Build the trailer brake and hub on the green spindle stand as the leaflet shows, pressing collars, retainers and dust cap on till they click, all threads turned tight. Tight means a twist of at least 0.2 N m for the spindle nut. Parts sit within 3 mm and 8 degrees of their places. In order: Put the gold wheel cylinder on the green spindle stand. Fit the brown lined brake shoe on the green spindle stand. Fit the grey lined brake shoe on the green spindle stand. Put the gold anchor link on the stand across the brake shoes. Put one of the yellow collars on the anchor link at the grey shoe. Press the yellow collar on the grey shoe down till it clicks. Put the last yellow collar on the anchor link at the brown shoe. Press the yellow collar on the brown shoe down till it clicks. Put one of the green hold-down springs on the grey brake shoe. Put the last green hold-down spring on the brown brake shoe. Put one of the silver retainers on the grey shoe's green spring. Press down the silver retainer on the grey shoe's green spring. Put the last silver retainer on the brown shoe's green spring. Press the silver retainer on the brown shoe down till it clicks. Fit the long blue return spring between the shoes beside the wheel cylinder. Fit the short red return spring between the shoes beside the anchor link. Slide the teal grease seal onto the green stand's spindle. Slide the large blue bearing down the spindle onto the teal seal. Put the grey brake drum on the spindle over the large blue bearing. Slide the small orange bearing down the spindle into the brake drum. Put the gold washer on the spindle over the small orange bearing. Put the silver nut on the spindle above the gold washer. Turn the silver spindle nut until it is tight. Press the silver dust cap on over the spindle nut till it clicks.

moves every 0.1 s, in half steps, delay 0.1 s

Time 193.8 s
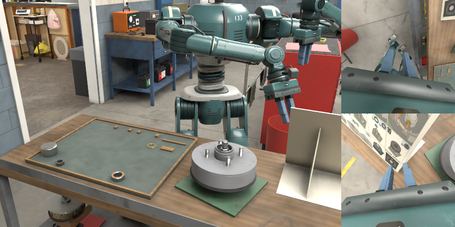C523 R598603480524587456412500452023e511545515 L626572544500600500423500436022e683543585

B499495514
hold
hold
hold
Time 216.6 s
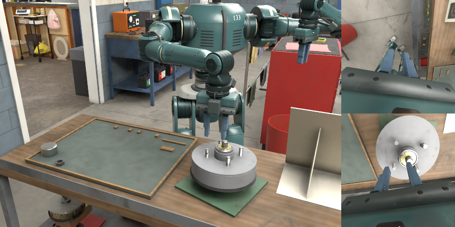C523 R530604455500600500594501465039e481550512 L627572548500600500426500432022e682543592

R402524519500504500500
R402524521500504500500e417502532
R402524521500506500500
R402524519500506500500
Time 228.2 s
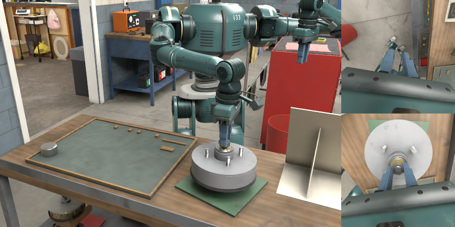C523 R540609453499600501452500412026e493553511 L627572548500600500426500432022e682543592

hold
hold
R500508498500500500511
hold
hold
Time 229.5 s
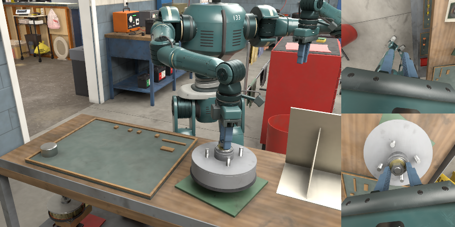C523 R540610453499600501519501402037e494553511 L627572548500600500426500432022e682543592

R500500500500394500500
R500500500500394500500
R500500498500394500500
R500500498500394500500
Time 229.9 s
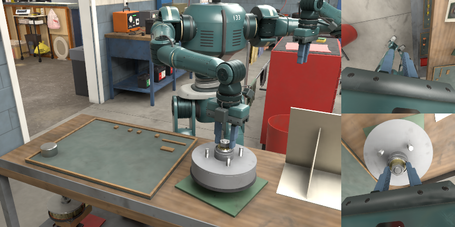C523 R540610453499600501584502446037e494552511 L627572548500600500426500432022e682543592

R500500500500394500500
R500500500500394498500
R500500500500396498500
R500500500500394500500
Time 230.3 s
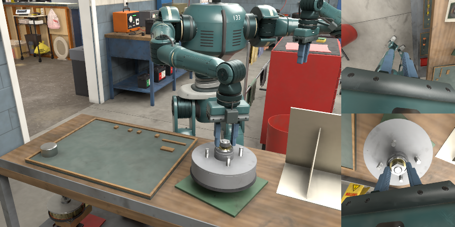C523 R540610453499600500597501523037e493552511 L627572548500600500426500432022e682543592

R500500500500394500500
R500500500500394500500
R500500500500394500500
R500500500500394500500
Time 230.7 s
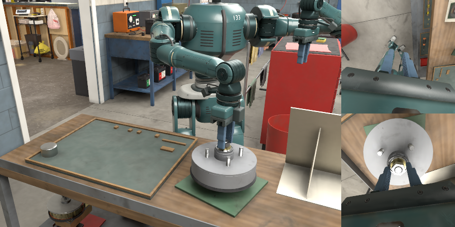C523 R541610453499600500551500586037e493552511 L627572548500600500426500432022e682543592

R500500500500394500500
R500500500500396502500
R500500500500394502500
R500500500502394500500
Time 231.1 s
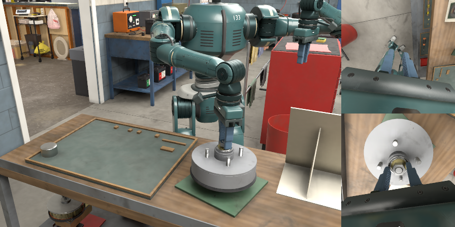C523 R540609453499600500473499596037e493551511 L627572548500600500426500432022e682543592

R500500500502394500500
R500500500500394500500
R500500500500394500500
R500500500500402500500
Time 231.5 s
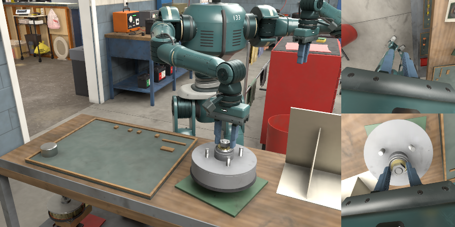C523 R541610453499600501412499547037e493551511 L627572548500600500426500432022e682543592

R500498500500438500500
R500494500
hold
hold
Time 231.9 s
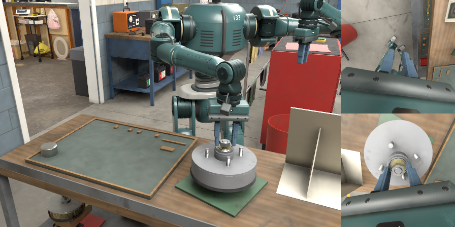C523 R540609453499600500400499502037e493551511 L627572548500600500426500432022e682543592

R500500500500500500463
hold
hold
hold
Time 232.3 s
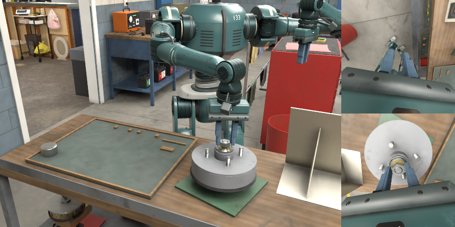C523 R540609453499600500400499502027e493550511 L627572548500600500426500432022e682543592

R500500500500508500500
R500500500500546500500
R500500500500584500500
R502500500500602500500
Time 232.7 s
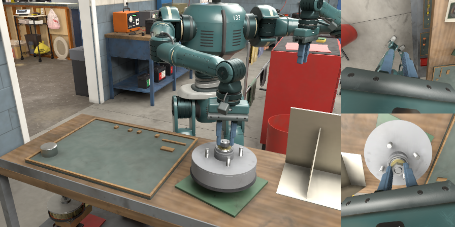C523 R540609453499600500401499517026e493550511 L627572548500600500426500432022e682543592

R502500500500606500500
R502500500500606500500
R502500500500606500500
R502500500498606500500
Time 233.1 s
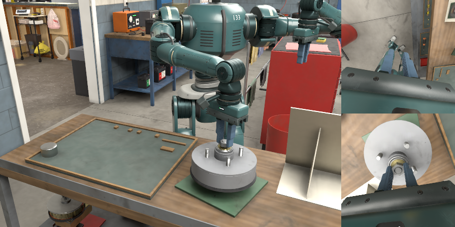C523 R540609453499600501442499582026e493551511 L626572548500600500426500432022e682543592

R504500498498606500500
R504500498500606500500
R504500498498606500500
R504500496498606500500
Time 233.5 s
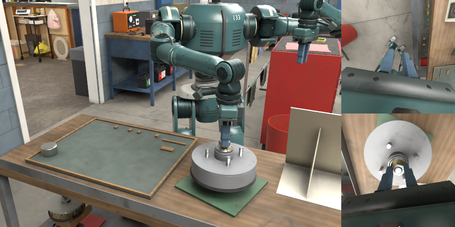C523 R540609453499600501519499598026e493551511 L626572548500600500426500432022e682543592

R504500496498606500500
R504500496498606500500
R504500496498606500500
R501498494498606502500
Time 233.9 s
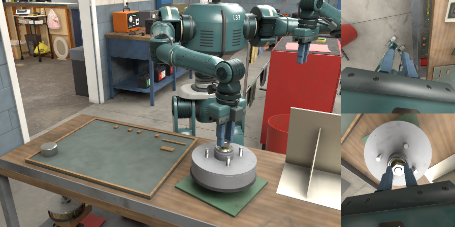C523 R540609453499600501584500554026e493551511 L626572548500600500426500432022e682543592

R501498494498606502500
R501498494498606502500
R501498494498608502500
R499498494498606502500
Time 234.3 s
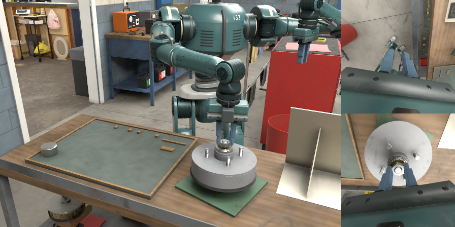C523 R541609453499600502597501477026e493552511 L627572548500600500426500432022e682543592

R499498494498606502500
R499498494498606502500
R497498494498606502500
R498498496498606502500
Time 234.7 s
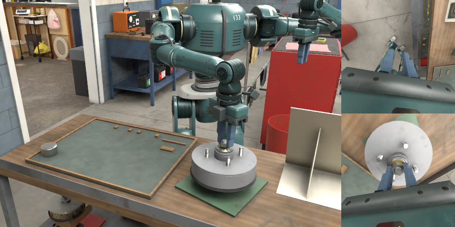C523 R541609453500600501551501414026e493552511 L627572548500600500426500432022e682543592

R498498496498608502500
R498498496500608502500
R498498496500598502500
R498498498500562502500
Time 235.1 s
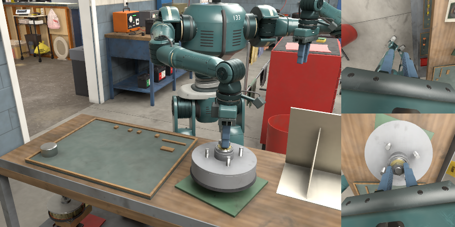C523 R541609453500600501473501404026e493553511 L627572548500600500426500432022e682543592

hold
hold
R498498498500500502500
R498498498500500502511
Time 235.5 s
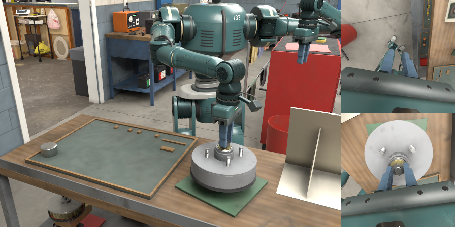C523 R541609453500600501448500415026e493553511 L627572548500600500426500432022e682543592

hold
hold
hold
R500500502500492500500
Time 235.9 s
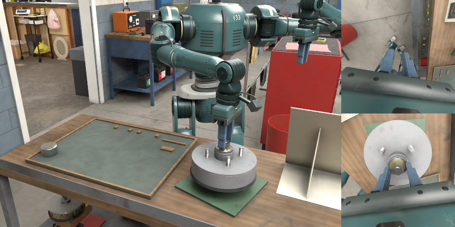C523 R540609453499600501447500415037e493552511 L627572548500600500426500432022e682543592

R500500500500454500500
R500500500500416500500
R500500500500398500500
R500500500500394500500
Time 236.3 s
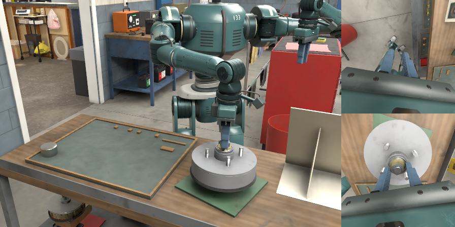C523 R540609453499600501488500401037e493552511 L627572548500600500426500432022e682543592

R500500500500394500500
R500500500500396500500
R500500500500394500500
R500500500500394500500
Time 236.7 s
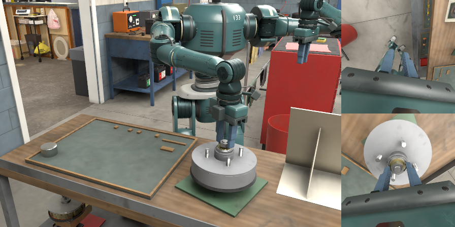C523 R540609453499600501563501423037e493552511 L627572548500600500426500432022e682543592

R500500500500394500500
R500500500500394500500
R500500500500394500500
R500500500500394500500
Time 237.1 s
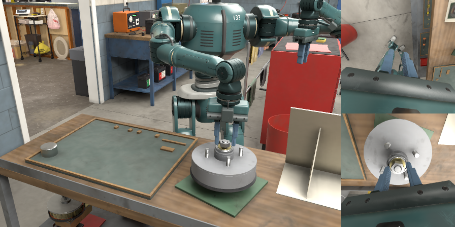C523 R540609453499600500600501492037e493551511 L627572548500600500426500432022e682543592

R500500500500394500500
R500500500500394500500
R500500500500394500500
R500500500500394500500
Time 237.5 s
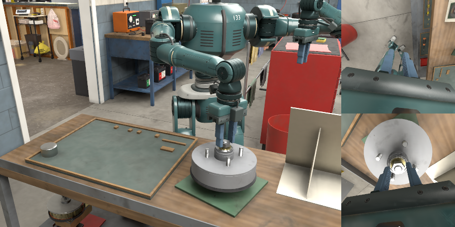C523 R541609453499600500575500566037e493551511 L627572548500600500426500432022e682543592

R500500500500394500500
R500500500500396500500
R500500500500396500500
R500500500500394500500
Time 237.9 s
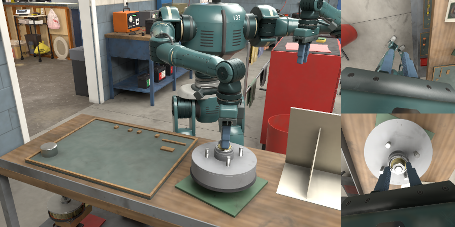C523 R541609453499600500504500600037e493551511 L627572548500600500426500432022e682543592

R500500500500394500500
R500500500500394500500
R500500500500394502500
R500500500500394502500
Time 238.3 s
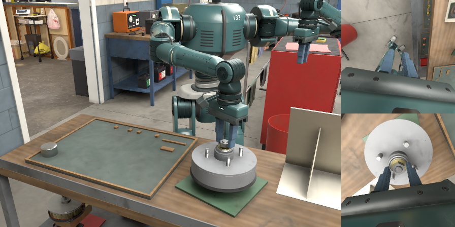C523 R540609453499600500431499572037e493551511 L627572548500600500426500432022e682543592

R500500500502394500500
R500500500502402500500
R500500500500438500500
R500502500
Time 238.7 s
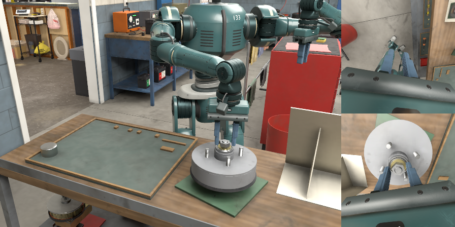C523 R540609453499600501400499507037e493550511 L627572548500600500426500432022e682543592

hold
R500502500500500500500
R500500500500500500463
hold
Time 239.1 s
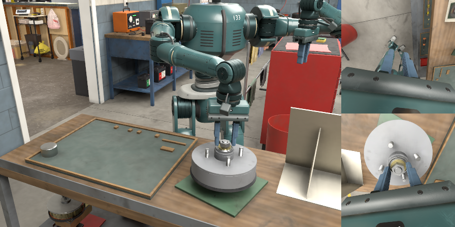C523 R540609453499600500400499503037e493550511 L627572548500600500426500432022e682543592

hold
hold
R500500500500508500500
R500500500500544500500
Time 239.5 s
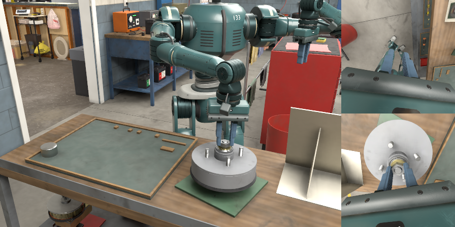C523 R540609453499600500400499503026e493550511 L627572548500600500426500432022e682543592

R500500500500584500500
R502500500500602500500
R502500500500606500500
R502500500500606500500
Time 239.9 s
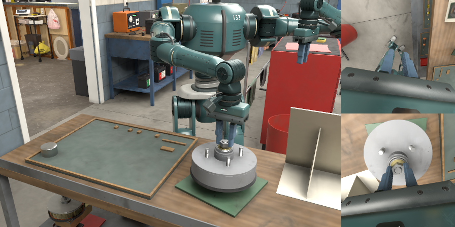C523 R540609453499600501421499561026e493551511 L626572548500600500426500432022e682543592

R502500498500606500500
R502500498500606500500
R502498498498606500500
R502498498498606500500
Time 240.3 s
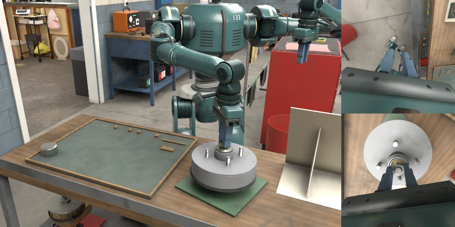C523 R540609453499600501489499599026e493551511 L626572548500600500426500432022e682543592

R504498498500606500500
R504498496500606500500
R504498496498606500500
R502498496498606500500
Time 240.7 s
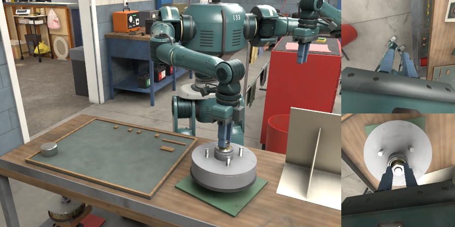C523 R540609453499600501564500577026e493551511 L626572548500600500426500432022e682543592

R502498496498606500500
R502498496498604502500
R501498494500606502500
R501498494498606500500
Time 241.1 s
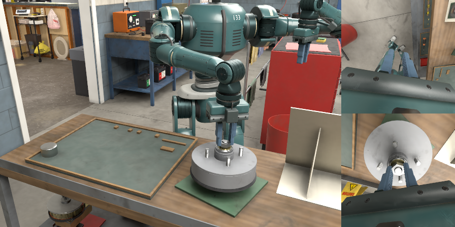C523 R540609453499600501600501507026e493551511 L626572548500600500426500432022e682543592

R501498494498606502500
R499498494498606502500
R499498494498606502500
R500498496498606502500
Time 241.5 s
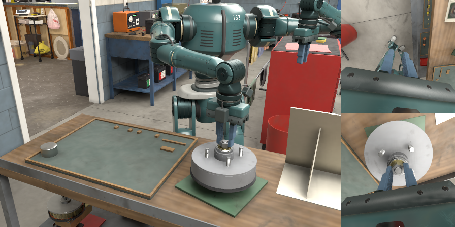C523 R541609453500600502574501433026e493552511 L627572548500600500426500432022e682543592

R500498496498606502500
R500498496498606502500
R498498496498606502500
R498498496498606502500
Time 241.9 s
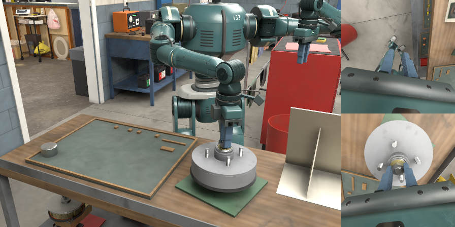C523 R541609453500600501503501400026e493552511 L627572548500600500426500432022e682543592

R498498496498598502500
R498498498500562502500
R498498498500522502500
hold
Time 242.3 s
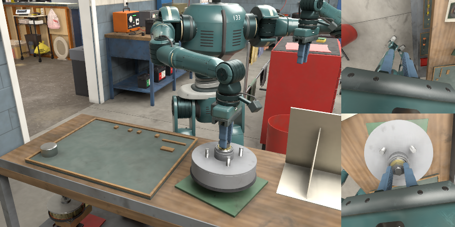C523 R541609453500600501449501414026e493553511 L627572548500600500426500432022e682543592

hold
R498498498500500502511
hold
R500498500
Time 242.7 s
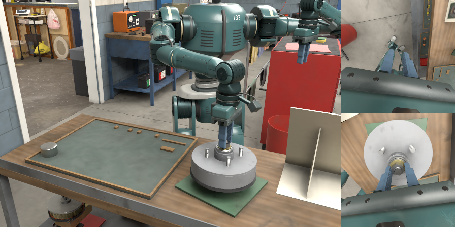C523 R540609453500600501448500415035e493552511 L627572548500600500426500432022e682543592

hold
R500500500500476500500
R500500500500432500500
R500500500500404500500
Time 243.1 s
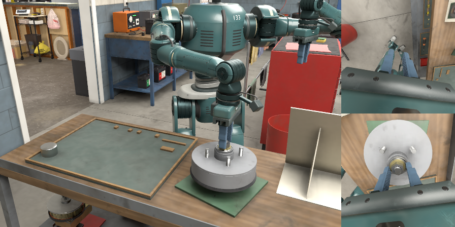C523 R540609453499600501461500408037e493552511 L627572548500600500426500432022e682543592

R500500500500396500500
R500500500500394500500
R500500500500394500500
R500500500500394500500
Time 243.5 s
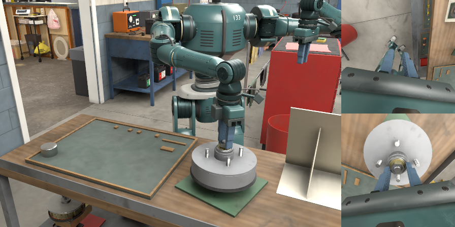C523 R540609453499600501538501408037e493552511 L627572548500600500426500432022e682543592

R500500500500394500500
R500500500500394500500
R500500500500394500500
R500500500500394500500
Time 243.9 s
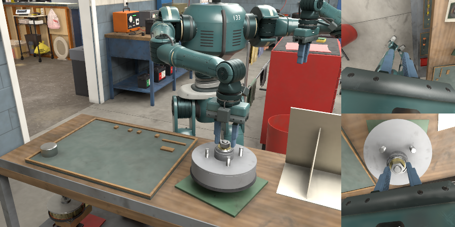C523 R540609453499600500593501464037e493551511 L627572548500600500426500432022e682543592

R500500500500394500500
R500500500502394500500
R500500500502394500500
R500500500500394500500
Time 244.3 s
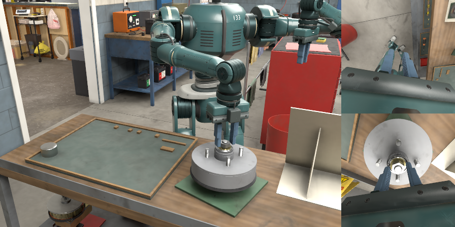C523 R540609453499600501591500542037e493551511 L627572548500600500426500432022e682543592

R500500500500394500500
R500500500500394500500
R500500500500394500500
R500500500500394500500
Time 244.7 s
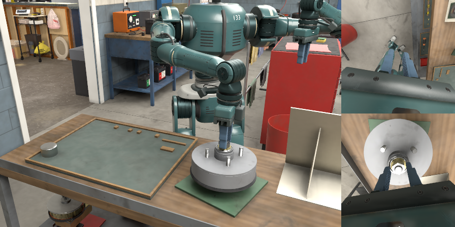C523 R541609453499600501533500595037e494551511 L627572548500600500426500432022e682543592

R500500500500394500500
R500500500500394500500
R500500500502394500500
R500500500502396500500
